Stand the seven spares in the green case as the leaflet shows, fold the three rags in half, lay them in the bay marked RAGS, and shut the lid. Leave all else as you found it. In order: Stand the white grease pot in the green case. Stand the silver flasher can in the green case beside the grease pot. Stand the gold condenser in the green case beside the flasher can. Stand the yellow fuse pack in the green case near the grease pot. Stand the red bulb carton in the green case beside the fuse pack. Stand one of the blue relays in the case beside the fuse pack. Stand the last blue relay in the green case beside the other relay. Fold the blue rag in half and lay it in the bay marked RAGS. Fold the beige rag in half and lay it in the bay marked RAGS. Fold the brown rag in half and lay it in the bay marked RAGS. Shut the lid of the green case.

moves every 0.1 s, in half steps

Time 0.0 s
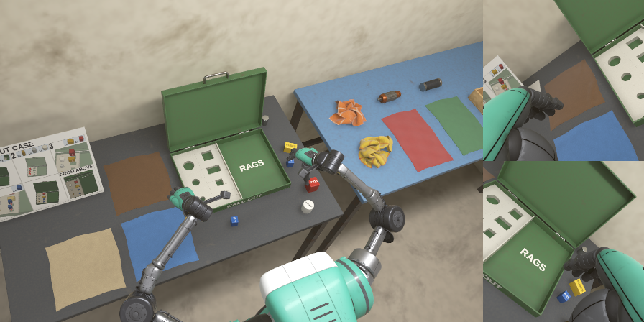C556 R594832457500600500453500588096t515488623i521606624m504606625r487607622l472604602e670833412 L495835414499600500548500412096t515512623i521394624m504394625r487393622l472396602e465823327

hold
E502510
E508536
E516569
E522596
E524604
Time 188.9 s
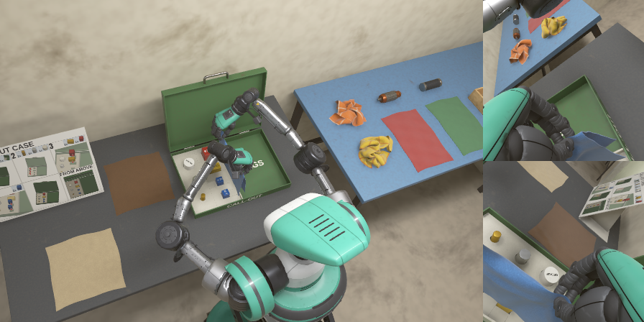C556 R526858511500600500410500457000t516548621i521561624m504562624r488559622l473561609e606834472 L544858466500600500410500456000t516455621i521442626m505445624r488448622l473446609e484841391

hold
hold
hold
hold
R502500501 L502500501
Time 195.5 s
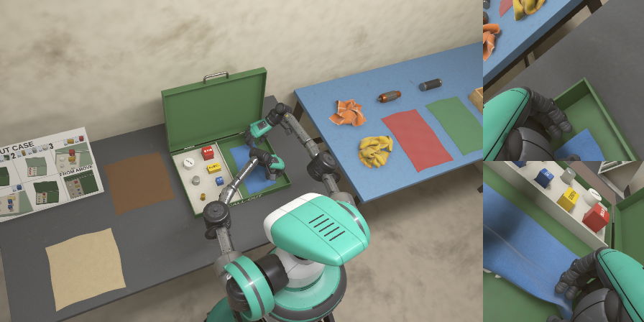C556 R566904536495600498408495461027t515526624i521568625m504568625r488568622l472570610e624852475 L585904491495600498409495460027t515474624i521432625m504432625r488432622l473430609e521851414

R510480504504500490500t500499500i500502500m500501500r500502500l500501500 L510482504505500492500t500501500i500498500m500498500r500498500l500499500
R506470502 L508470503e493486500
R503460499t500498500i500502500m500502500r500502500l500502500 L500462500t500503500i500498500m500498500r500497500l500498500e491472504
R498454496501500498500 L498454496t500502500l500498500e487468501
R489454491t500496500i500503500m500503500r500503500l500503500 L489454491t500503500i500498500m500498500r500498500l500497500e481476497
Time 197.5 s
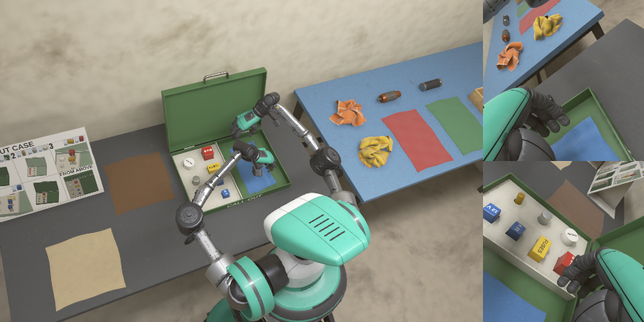C556 R549875523500600500408500461046t515517624i521578625m504578625r488578622l472580610e625844476 L568875479499600500409499459046t515484624i521423625m504422625r488422622l472420609e497835404

L506532509499502502500
L513548513500502504500
L516556515498502506500
L517562518498500506500
L517564518497500505500e530518517
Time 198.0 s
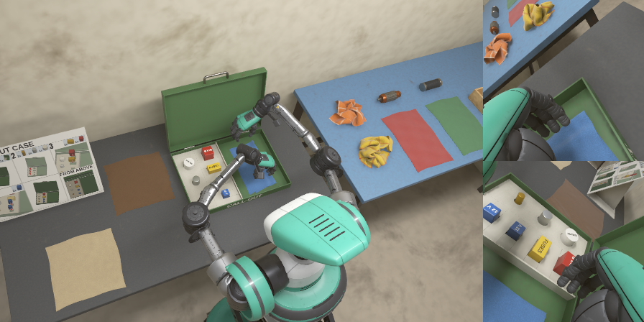C556 R549875523500600500408500461046t515517624i521578625m504578625r488578622l472580610e625844476 L571888482495600498408495461046t515484624i521423625m504422625r488422622l472420609e502840407

L515562517500500504500
L515562517500502504500
L514556516500502504500
L513548513497500505500
L510536511500500504500
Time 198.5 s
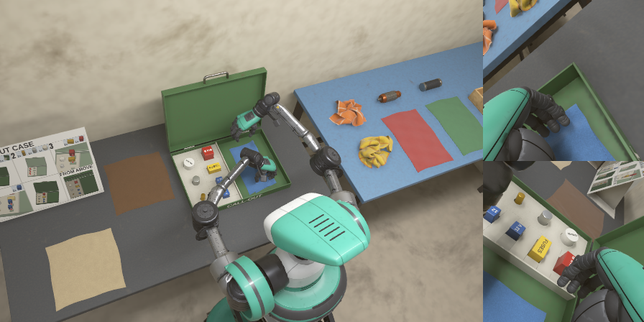C556 R549875523500600500408500461046t515517624i521578625m504578625r488578622l472580610e625844476 L574902486491600496408490461046t515484624i521423625m504422625r488422622l472420609e510846411

L507526507
L503512502
L500504500500500500500
hold
hold
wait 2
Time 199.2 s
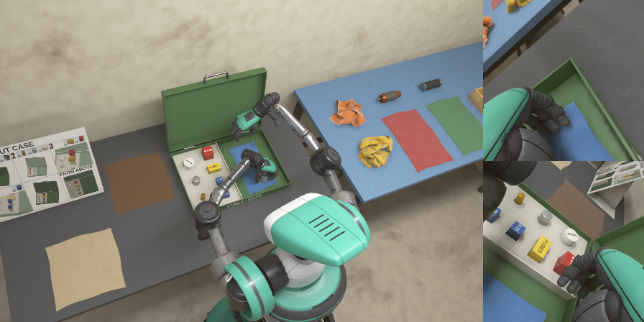C556 R549875523500600500408500461046t515517624i521578625m504578625r488578622l472580610e625844476 L575905487491599496408490462046t515484624i521423625m504422625r488422622l472420609e512847412

hold
L500502500
hold
L501502498
hold
L498502499
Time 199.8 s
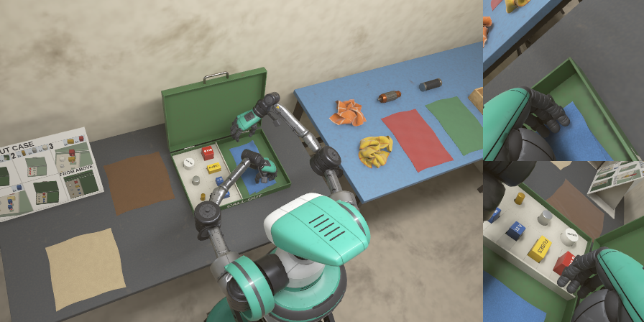C556 R549875523500600500408500461046t515517624i521578625m504578625r488578622l472580610e625844476 L575905487491599496408490462046t515484624i521423625m504422625r488422622l472420609e512848411

hold
L500502500
hold
L506502502
L510502504
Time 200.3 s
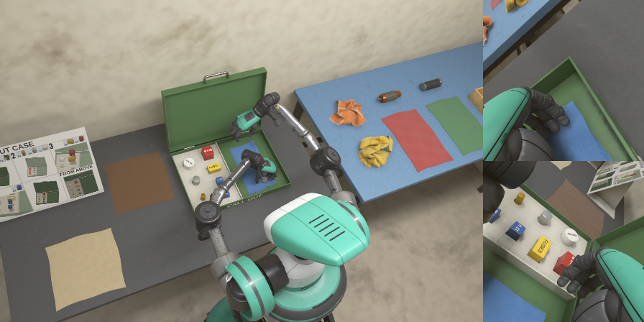C556 R549875523500600500408500461046t515517624i521578625m504578625r488578622l472580610e625844476 L575906487491599496408490462046t515484624i521423625m504422625r488422622l472420609e513848412

L514502504
L511502505
L511502505
L511500505
L514500504
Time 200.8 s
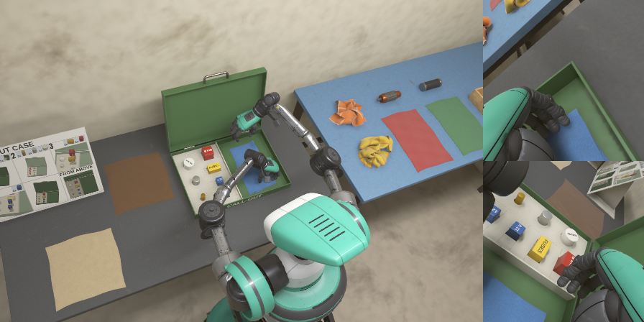C556 R549875523500600500408500461046t515517624i521578625m504578625r488578622l472580610e625844476 L578906488491599496408490462046t515484624i521423625m504422625r488422622l472420609e516849413

L513502506
L514502504
L511500505
L506500502
hold
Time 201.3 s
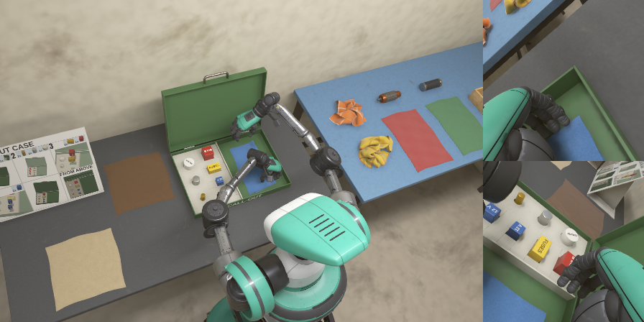C556 R549875523500600500408500461046t515517624i521578625m504578625r488578622l472580610e625844476 L581907490491599496408490462046t515484624i521423625m504422625r488422622l472420609e519849414

hold
hold
L492494497
L485490493
L479492492
L478498491
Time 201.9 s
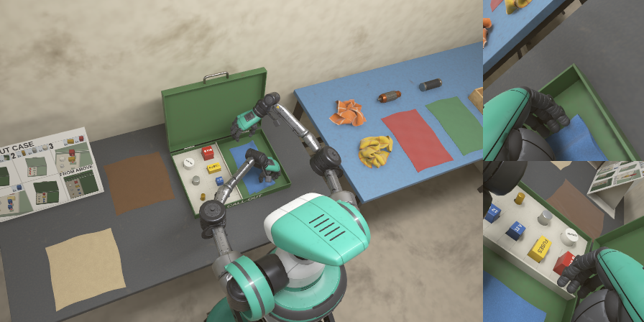C556 R549875523500600500408500461046t515517624i521578625m504578625r488578622l472580610e625844476 L579906489491600496408490462047t515484624i521422625m504422625r488422622l472420609e516848413

L478502491501500498500
L478506491
hold
hold
hold
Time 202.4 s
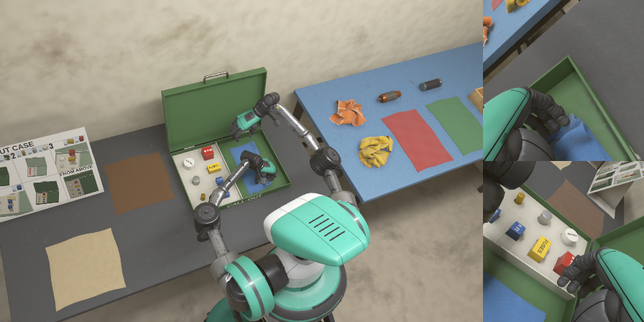C556 R549875523500600500408500461046t515517624i521578625m504578625r488578622l472580610e625844476 L575907487492600497408491462047t515484624i521422625m504422625r488422622l472420609e512849411

hold
hold
L498502499
hold
L498504499
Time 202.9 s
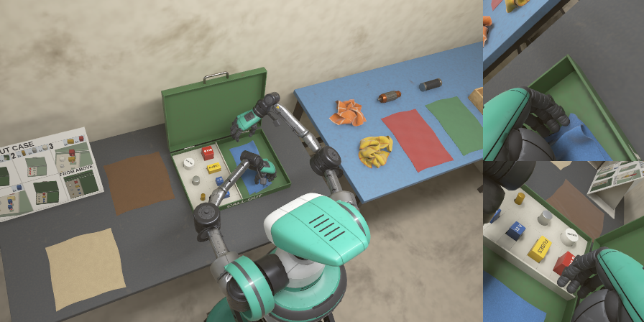C556 R549875523500600500408500461046t515517624i521578625m504578625r488578622l472580610e625844476 L575907487492600497408491462047t515484624i521422625m504422625r488422622l472420609e512850411

L500504500
L500504500m501500500
hold
L498504499
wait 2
L503504499
L506504502m499500501
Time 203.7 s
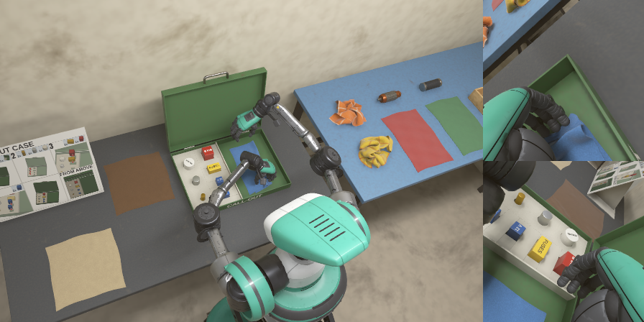C556 R549875523500600500408500461046t515517624i521578625m504578625r488578622l472580610e625844476 L575907487492600497408491462046t515484624i521423625m505422625r488422622l472420609e512850411

L510504504i500499500
L511504505m499500500
L514504504
L514502504i500495500
L514502504i500493501
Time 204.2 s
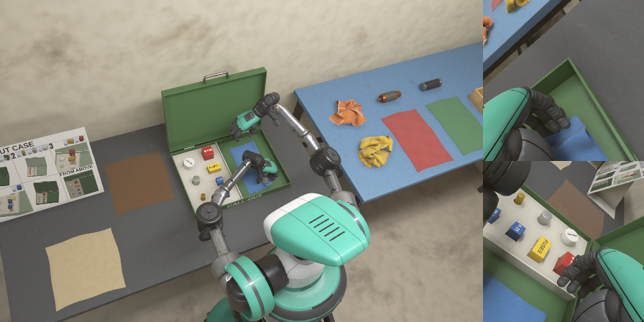C556 R549875523500600500408500461046t515517624i521578625m504578625r488578622l472580610e625844476 L577907488492600497408491461045t515484624i521426625m504423625r488422622l472420609e514850412

L516504505
L516504505i500494501
L514504504i500494501
L514504504m501499500
L516504505
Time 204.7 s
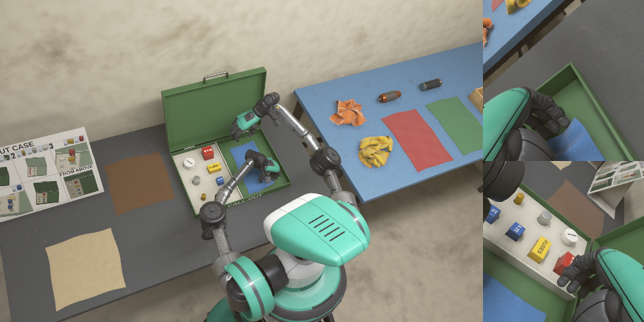C556 R549875523500600500408500461046t515517624i521578625m504578625r488578622l472580610e625844476 L579907489492600497408491461045t515484624i521425625m504423625r488422622l472420609e517850413

L514504504i500492500
L509504501500500500500i500491500
hold
Li501492501m499500500
Li501492501
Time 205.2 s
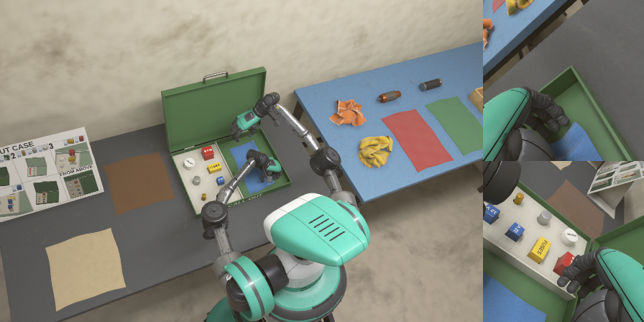C556 R549875523500600500408500461046t515517624i521578625m504578625r488578622l472580610e625844476 L581907490492600497408492461047t515484624i521422625m504422625r488422622l472420609e519850413

L503504499
hold
hold
Li501494500
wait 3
Li501495501
hold
hold
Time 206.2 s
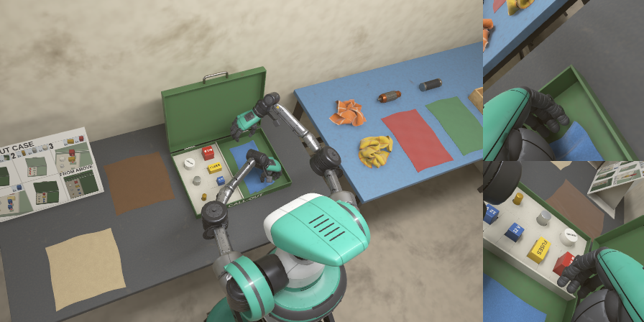C556 R549875523500600500408500461046t515517624i521578625m504578625r488578622l472580610e625844476 L581907490492600497408492461047t515484624i521421626m504422625r488422622l472420609e519850413

Li501496500
L500498500500500500500
L503492499499500502500
L503484499i500498500
L503474499i499503500
L495474497i499504500
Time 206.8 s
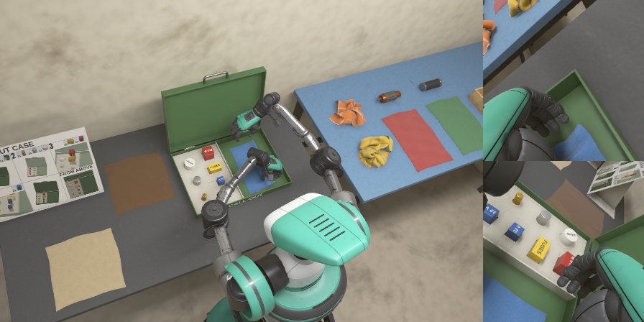C556 R549875523500600500408500461046t515517624i521578625m504578625r488578622l472580610e625844476 L582904490492600497408491461048t515484624i521419626m504422625r488422622l472420609e519849414

L484480492i500504500
L470488491
L464492489
L463496488
L464500486
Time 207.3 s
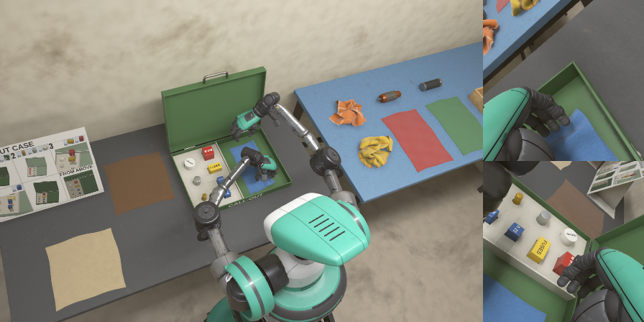C556 R549875523500600500408500461046t515517624i521578625m504578625r488578622l472580610e625844476 L574901487492600497408491461047t515484624i521422626m504422625r488422622l472420609e512848411

L471506489
L485514493
L495520497
L498522499
L500518500e502502501
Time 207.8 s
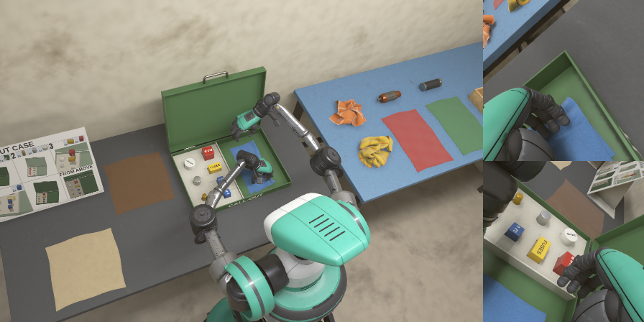C556 R549875523500600500408500461046t515517624i521578625m504578625r488578622l472580610e625844476 L571906486492600497408491461047t515484624i521422626m504422625r488422622l472420609e509850409

L500512500
L500506500
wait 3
L501500498
L501502498
L500504500
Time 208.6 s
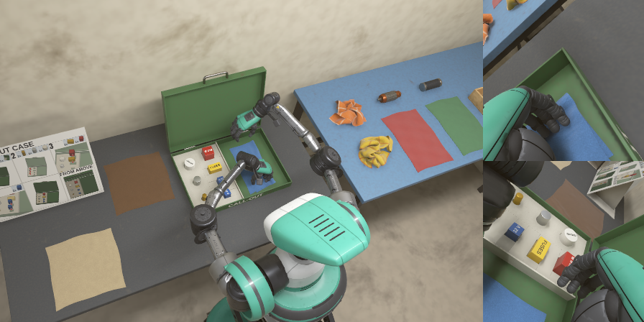C556 R549875523500600500408500461046t515517624i521578625m504578625r488578622l472580610e625844476 L571907486492600497408491461047t515484624i521422626m504422625r488422622l472420609e509850409

L500504500
hold
hold
hold
Li499499499
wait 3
L502502501i500499501m501499501
L506502502
L510502504
